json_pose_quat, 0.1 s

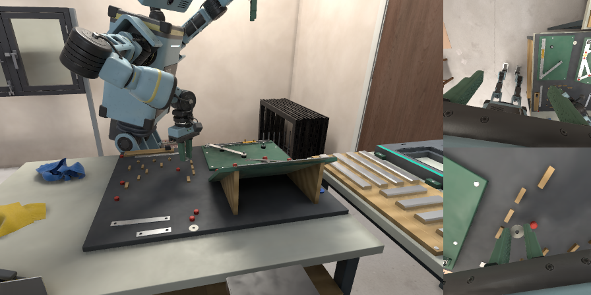R 236 -403 64, 0 0 -100, -54 -84 0, 22. L 483 16 556, 0 0 -100, 0 -100 0, 110. Base. Camera 419 -1247 445, -6 92 -38, 100 6 0
{"right": {"position": [0.236, -0.403, 0.064], "rotation": [0.001, -0.960, 0.280, 0.000], "gripper": 0.022}, "left": {"position": [0.483, 0.016, 0.556], "rotation": [0.001, 1.000, 0.001, 0.000], "gripper": 0.110}, "base": [0.000, 0.000, 0.000]}

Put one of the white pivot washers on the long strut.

{"right": {"position": [0.274, -0.366, 0.070], "rotation": [0.001, -0.962, 0.271, 0.000], "gripper": 0.000}}
